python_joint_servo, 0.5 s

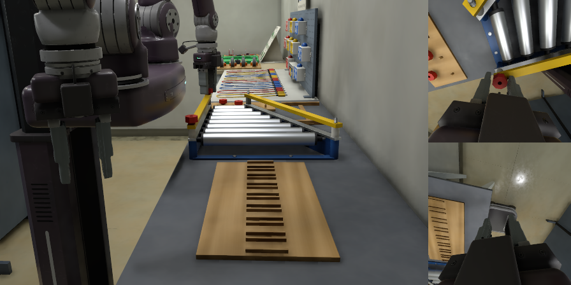R joints 81 -3 36 121 0 26 -14, 101 -444 148, 0 0 -100, -92 -40 0, 40. L joints 68 7 38 116 -1 19 -94, 165 445 105, 0 0 -100, -46 -89 0, 38. Torso joints 704. Base. Camera 315 -929 325, -9 95 -28, 100 9 -3
right.servo_j([1.411, -0.044, 0.628, 2.107, 0.001, 0.453, -0.248])
right.gripper.move(0.040)
left.servo_j([1.181, 0.128, 0.655, 2.028, -0.010, 0.332, -1.646])
left.gripper.move(0.038)
torso.move(0.704)
base.move(0.000, 0.000, 0.000)

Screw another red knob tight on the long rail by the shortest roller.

right.servo_j([1.410, -0.045, 0.628, 2.108, 0.001, 0.453, -0.247])
left.servo_j([1.178, 0.115, 0.577, 1.981, -0.006, 0.470, -1.435])
left.gripper.move(0.041)
